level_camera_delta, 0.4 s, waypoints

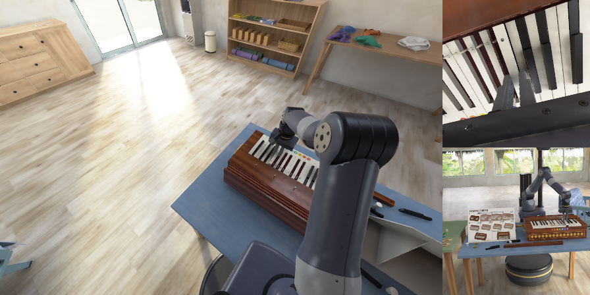R 275 623 472, 1 100 0, -80 1 61, 12. Base. Camera 775, 0 78 63, 100 0 0

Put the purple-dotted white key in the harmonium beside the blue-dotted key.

R500510500500500500488 B500500500
